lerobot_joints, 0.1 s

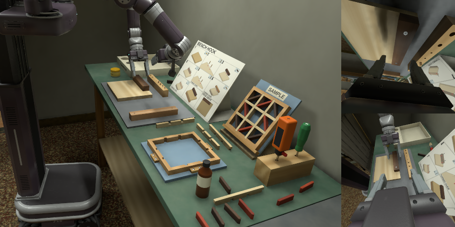R joints 14 84 4 48 -131 -84 38, 532 -137 224, -20 82 -53, 97 24 1, 68. L joints -2 73 15 88 -81 -31 9, 458 63 90, 13 -52 -85, 97 25 -1, 66. Torso joints 905. Base. Camera 323 -1449 637, 18 87 -45, 98 -17 6
{"right_j1.pos": 14.3, "right_j2.pos": 84.3, "right_j3.pos": 3.6, "right_j4.pos": 48.0, "right_j5.pos": -131.5, "right_j6.pos": -83.9, "right_j7.pos": 37.5, "right_grip.pos": 73, "left_j1.pos": -1.7, "left_j2.pos": 72.8, "left_j3.pos": 14.6, "left_j4.pos": 88.3, "left_j5.pos": -81.0, "left_j6.pos": -31.2, "left_j7.pos": 8.7, "left_grip.pos": 70, "t1.pos": 904.7, "forward.pos": 0.0, "left.pos": 0.0, "turn_left.pos": 0.0}

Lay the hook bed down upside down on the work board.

{"right_j1.pos": 14.3, "right_j2.pos": 84.3, "right_j3.pos": 3.6, "right_j4.pos": 48.1, "right_j5.pos": -131.5, "right_j6.pos": -83.9, "right_j7.pos": 37.5, "right_grip.pos": 73, "left_j1.pos": -3.9, "left_j2.pos": 77.4, "left_j3.pos": 13.9, "left_j4.pos": 83.6, "left_j5.pos": -79.6, "left_j6.pos": -30.9, "left_j7.pos": 9.8, "left_grip.pos": 70, "t1.pos": 904.7, "forward.pos": 0.0, "left.pos": -0.3, "turn_left.pos": 0.0}
